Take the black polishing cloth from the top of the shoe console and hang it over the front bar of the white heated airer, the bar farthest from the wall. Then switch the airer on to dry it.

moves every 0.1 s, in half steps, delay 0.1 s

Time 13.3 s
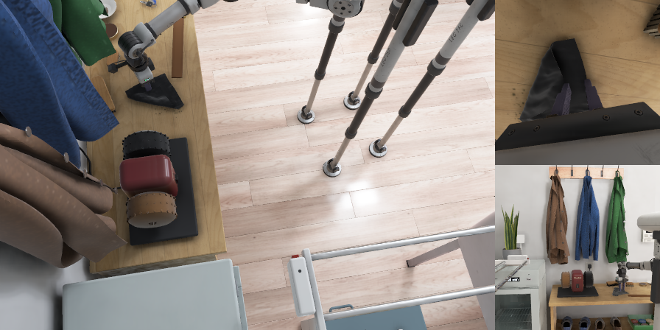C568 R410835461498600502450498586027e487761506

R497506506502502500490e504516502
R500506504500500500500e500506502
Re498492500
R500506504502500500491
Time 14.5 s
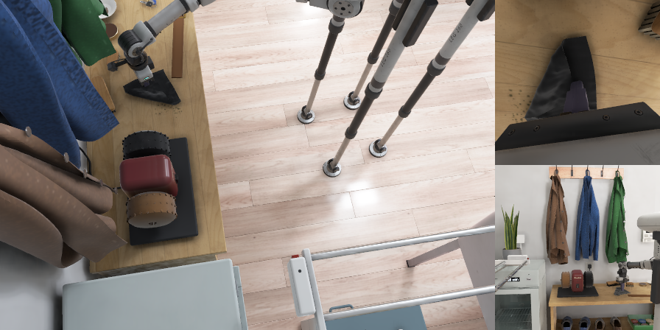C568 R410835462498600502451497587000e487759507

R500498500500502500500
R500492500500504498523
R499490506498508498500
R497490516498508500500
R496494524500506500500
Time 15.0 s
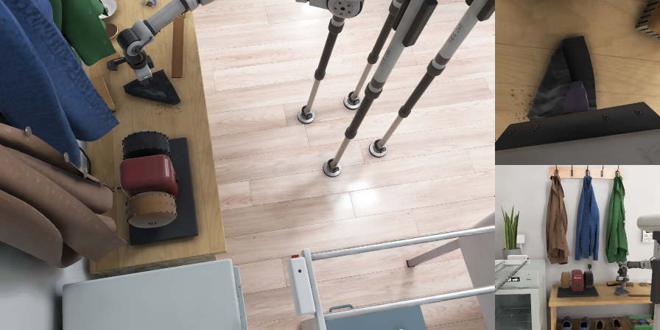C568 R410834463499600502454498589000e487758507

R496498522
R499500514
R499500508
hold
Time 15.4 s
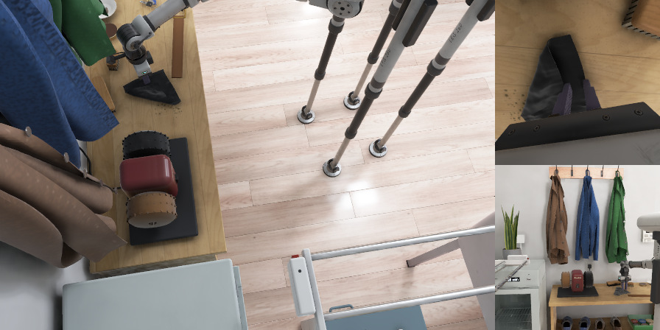C568 R409833467499600502456498590023e488758509

hold
hold
hold
hold
hold
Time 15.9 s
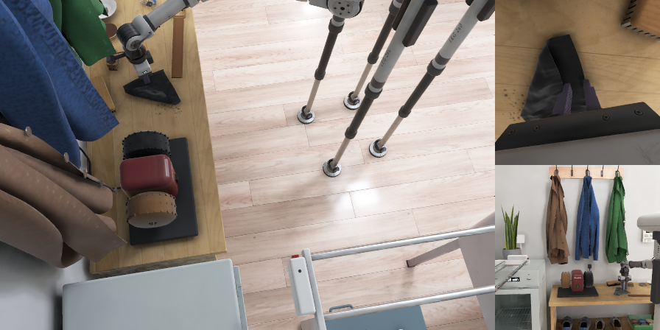C568 R409833467499600502456498590023e488758509

R500500502
hold
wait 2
R500502500
R500506500
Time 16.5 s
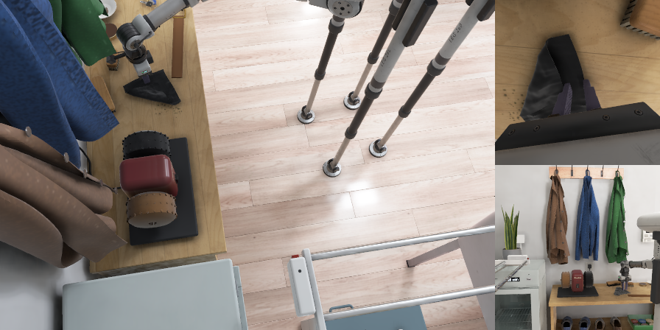C568 R409833467499600502456498590023e488758509

R500510500
R500512498
R500512498
R500512500
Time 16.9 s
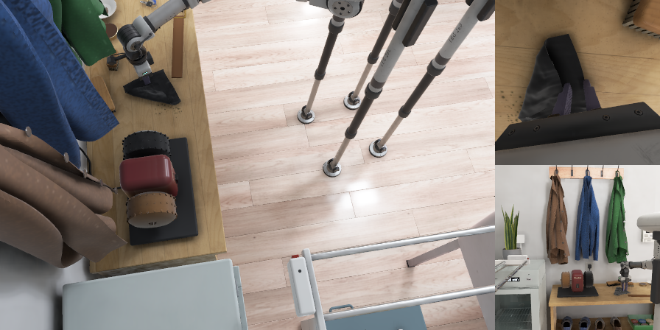C568 R409835467499600502456498590023e488759509

R500500500
hold
hold
hold
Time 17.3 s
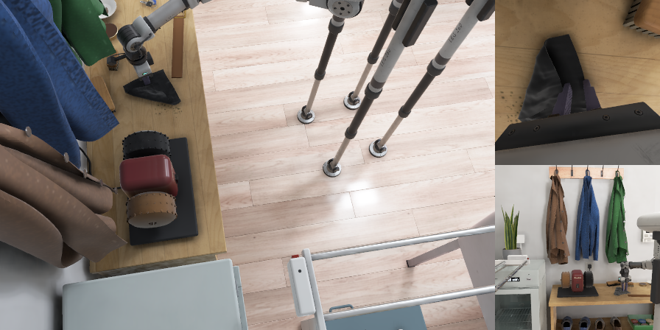C568 R409835467499600502456498590023e488759509

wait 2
R500504500
R500506500
R500506500
hold
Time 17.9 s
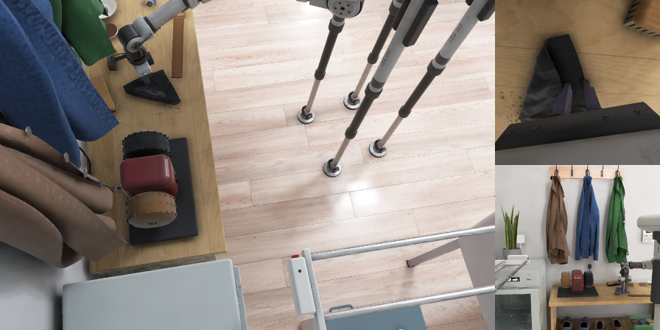C568 R409835467499600502456498590023e488759509

hold
R500508500498500500500
hold
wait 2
R500510500500500498492
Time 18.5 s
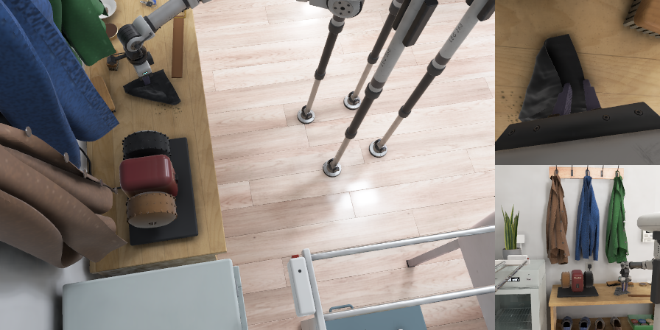C568 R409835467499600501456499590023e488759509

R500510502500500498490
R500510502500500500500
hold
R498510504
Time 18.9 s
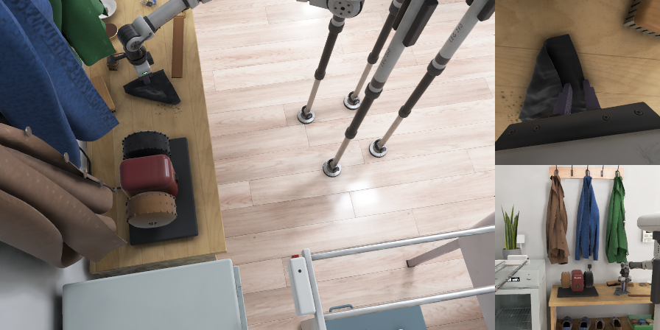C568 R409835467499600501456499590015e488759509

R500510500500500498497
hold
R500510498500500500495
R500510500
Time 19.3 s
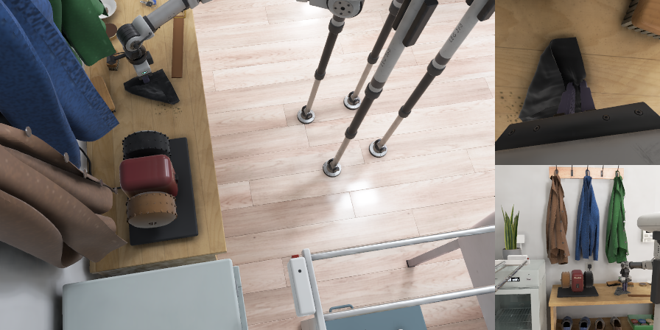C568 R409835467499600501456499590006e488759508

hold
R500510502e502514502
Re502520502
R500510504500500500490
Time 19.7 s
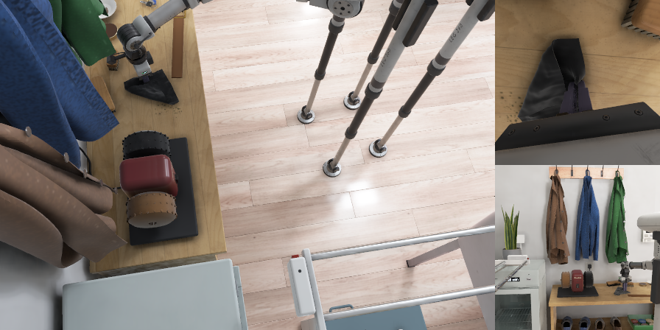C568 R409835467499600501456499590006e488760509

hold
hold
hold
hold
R504498500
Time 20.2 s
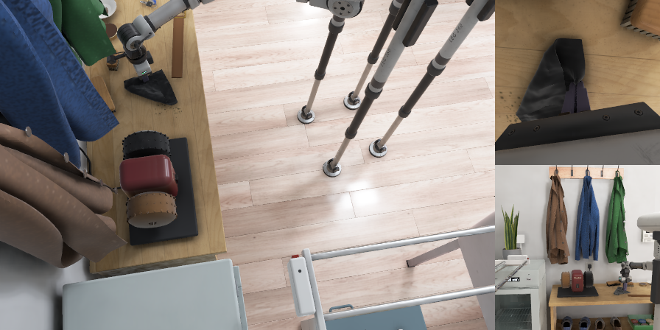C568 R409835468499600501456499590001e488761509

R512482501
R520456500500502500500
R528432499500504500500
R534420499500504498500
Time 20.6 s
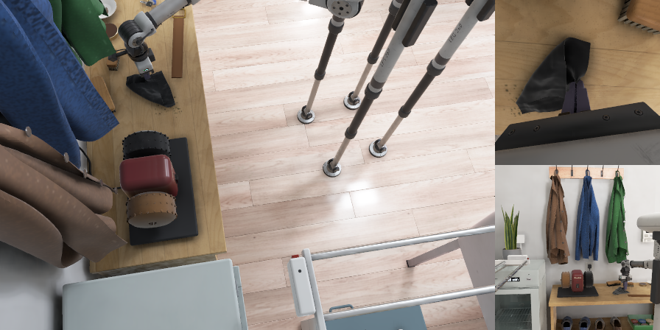C568 R412830468499600501457499590001e489759513

R538418499498504498500
R544414500498506500500
R548408498500506500500
R552404499500506498500
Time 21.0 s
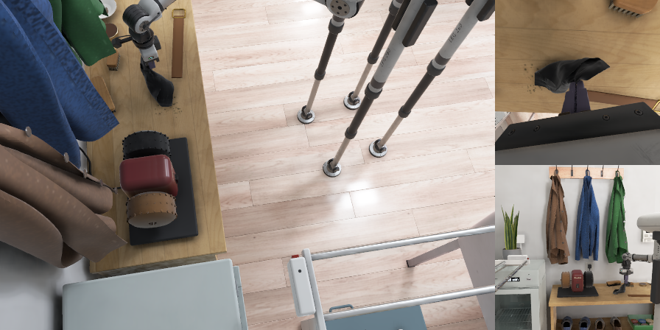C568 R420813467499600500460499592001e491749521

R554406497
R552414499500504498500
R546424498500504498500
R534444499500504498500
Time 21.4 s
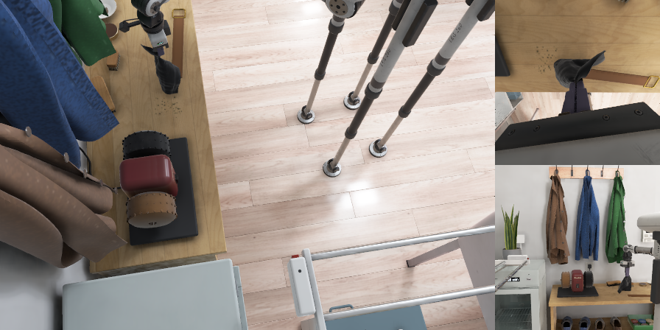C568 R431794467499600501463499593001e496738529

R522464500
R512482499
R504494500
hold
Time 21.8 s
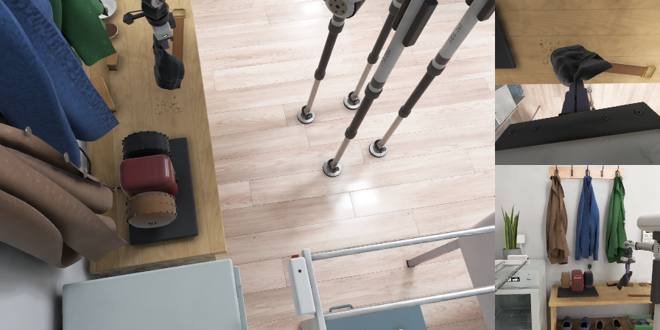C568 R435787466500600500464499593001e498734531

hold
hold
hold
hold
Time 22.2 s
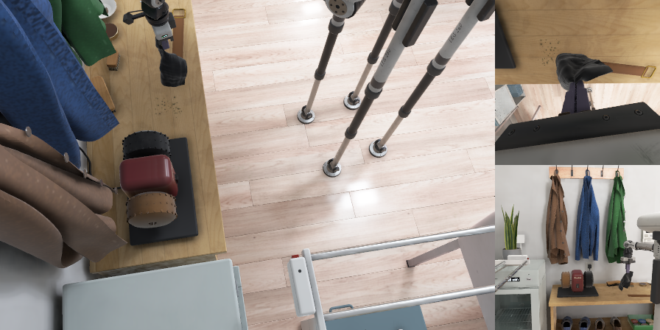C568 R435787467500600501464500593001e498734531

hold
hold
hold
hold
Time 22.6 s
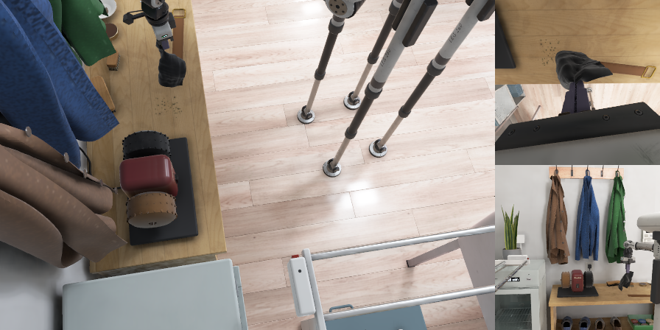C568 R435787467500600501464500593001e498734531

hold
hold
hold
hold
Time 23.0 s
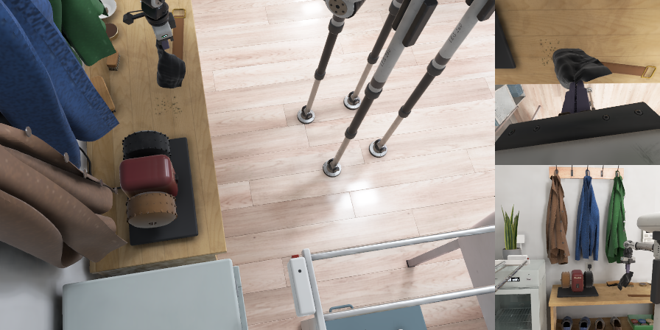C568 R435787467500600501464500593001e498734531

hold
hold
hold
hold
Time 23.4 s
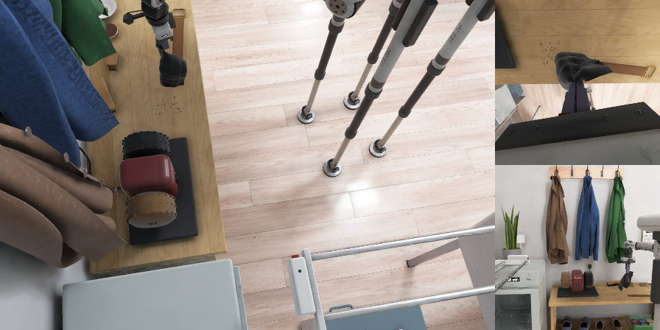C568 R435787467500600501464500593001e498734531

hold
hold
hold
hold
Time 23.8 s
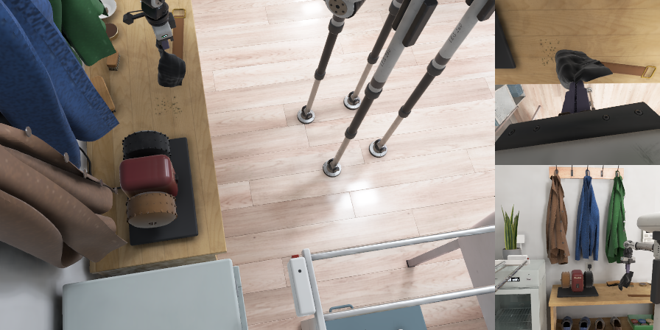C568 R435787467500600501464500593001e498734531

hold
hold
hold
hold
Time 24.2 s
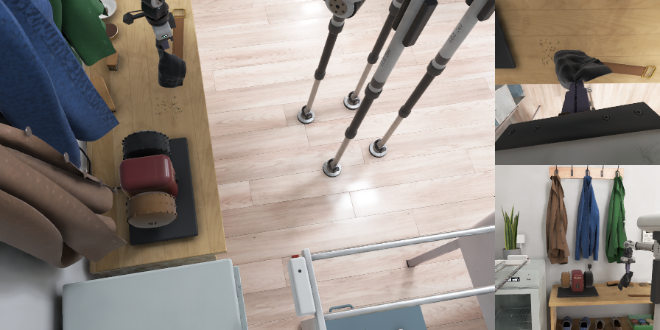C568 R435787467500600501464500593001e498734531

hold
hold
hold
hold
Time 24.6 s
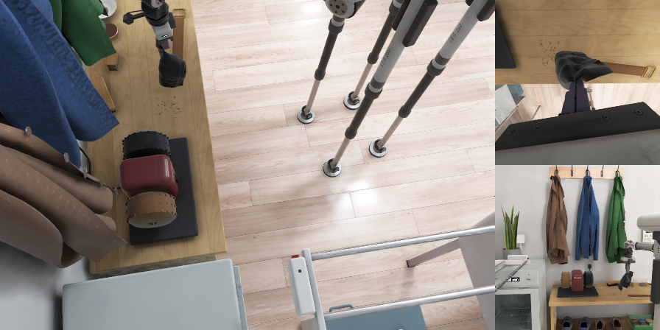C568 R435787467500600501464500593001e498734531

hold
hold
hold
hold
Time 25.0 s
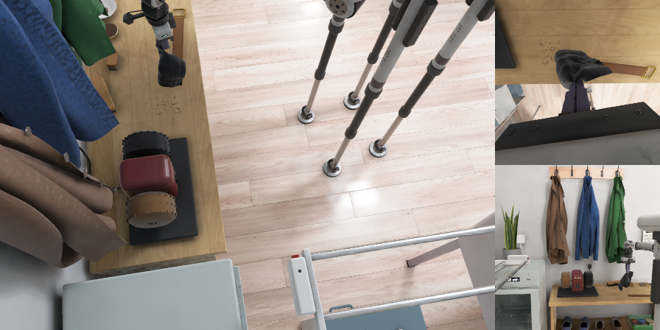C568 R435787467500600501464500593001e498734531

hold
hold
hold
hold
hold
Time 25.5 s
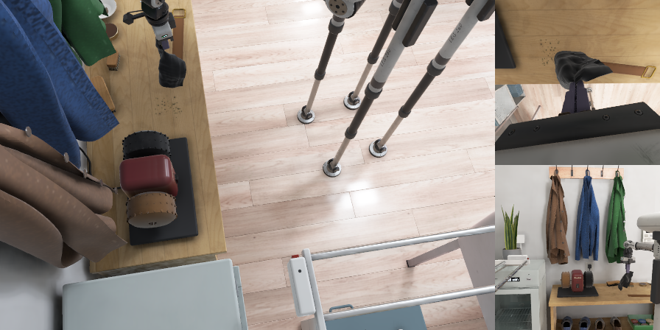C568 R435787467500600501464500593001e498734531

hold
hold
hold
R511492489498500502500
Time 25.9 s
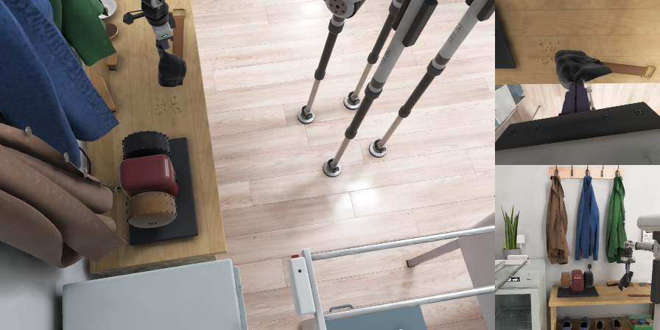C568 R435787467500600501464500593001e498734531

R522484476494498501500
R538474457490496501500
R549468444488494501500
R563460429486492503500
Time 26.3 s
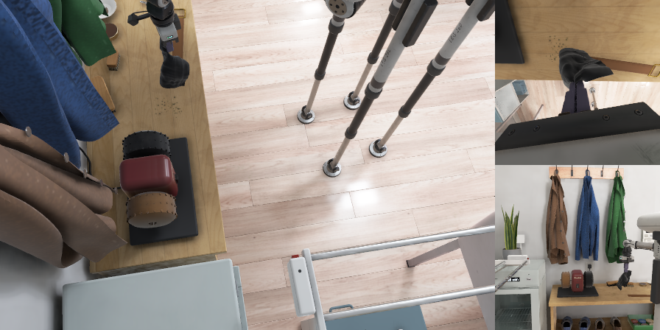C568 R440784460499600496462504593001e499733532

R569454422484492503500
R574450418484492503500
R572450418484490501500
R572452416482490500500
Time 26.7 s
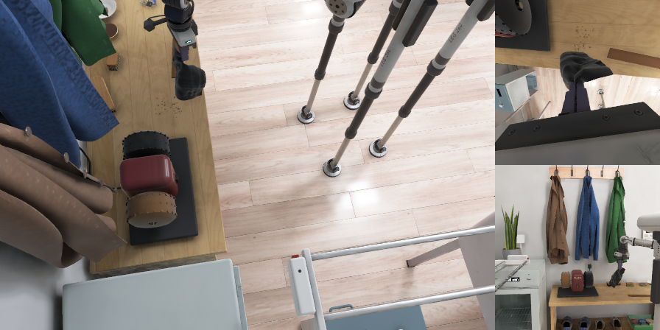C568 R454774445497599485457512589001e500730532

R574452416482490502500
R574452418482492502500
R574450418482492502500
R572452418484490503500
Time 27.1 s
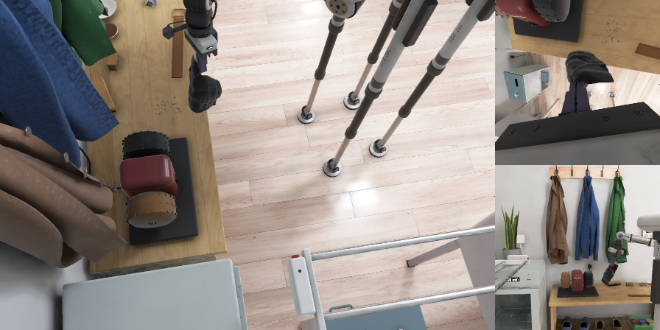C568 R469764427497596473451522584001e498728528

R572452418484490503500
R572450418482490500500
R574450418482490500500
R574450418482490502500
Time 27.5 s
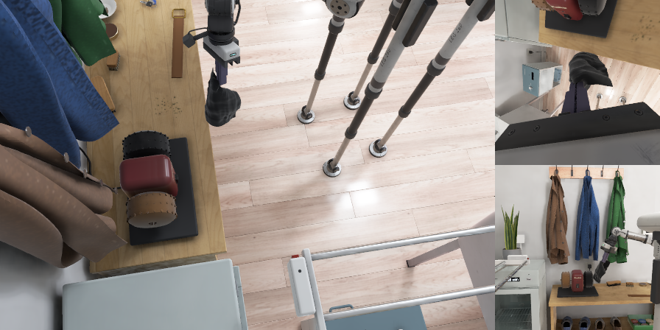C568 R484754410498592461445531577001e496725521

R574452418484492503500
R572452418484492503500
R572450418482490502500e495472443
R572450418482490502500e495476441
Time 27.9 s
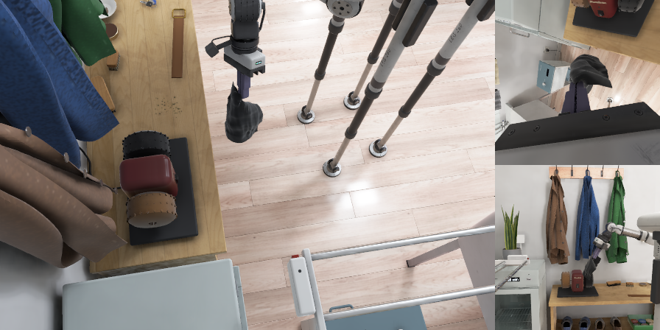C568 R499744393498587451440538570001e493720510

R574450418482490502500e486498427
R574450418482490502500e487504421
R572450418482490502500e495494421
R571448420482492502500e498498413
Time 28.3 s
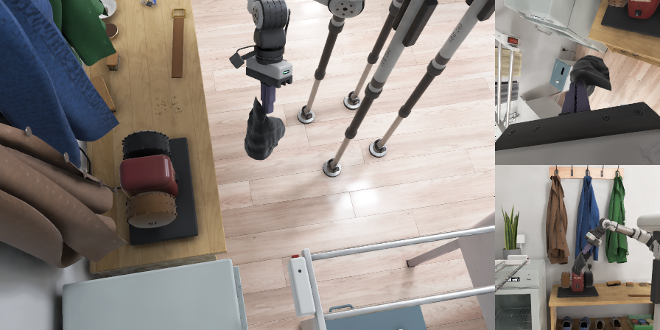C568 R514734376501580440434545560001e491718496

R574448418482492502500e502498412
R574452418482490502500e508494414
R574448418482490502500e512500407
R573448420482490502500e516500407
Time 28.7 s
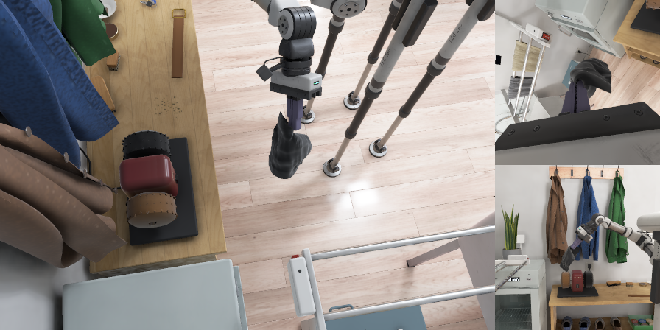C568 R529723360503573431430551550001e492716478

R574450418482492502500e524494412
R572450418482492504500e528500408
R574448418482490504500e532502409
R572450416478488504500e533500421
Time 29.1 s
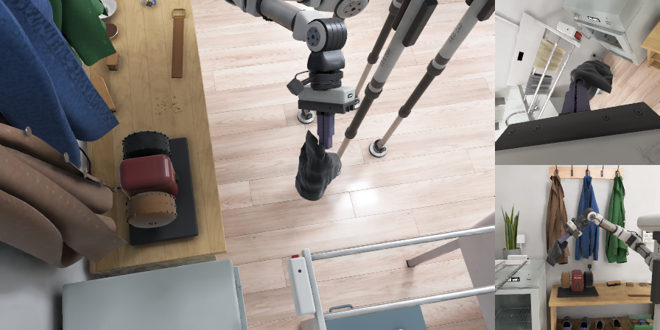C568 R544713343506564423426554539001e497716459

R568454414474486504500
R562460413478488502500
R556464411484492501500e549504422
R548472408e560512411
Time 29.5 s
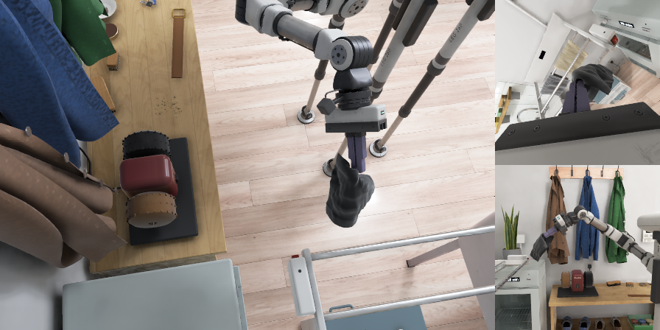C568 R557704325512552416422557525001e504715443

R543482405e570506414
R537488403e575496424
R533490401e580494431
R525494404e584494435
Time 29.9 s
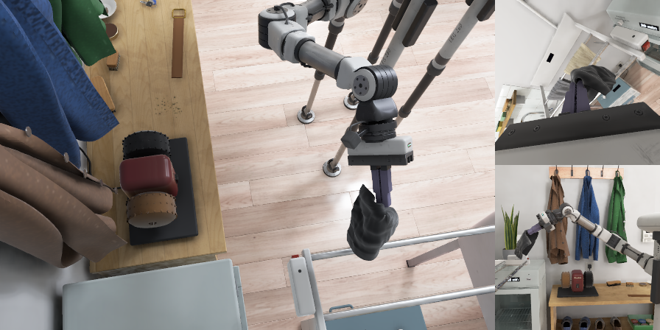C568 R566700306513551415422558523001e518716426

R518500409e583500443
R510502431
R504504452
R498502476
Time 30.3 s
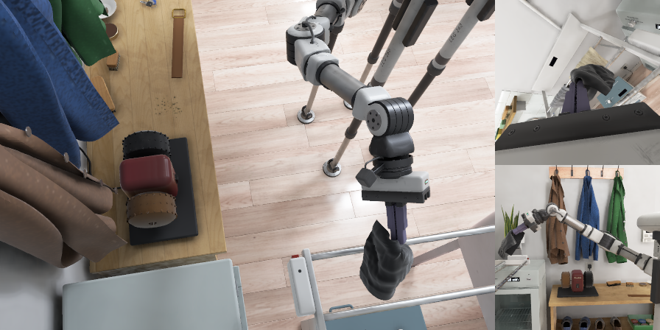C568 R570700290513551415422558523001e535715414

hold
hold
hold
R500500500
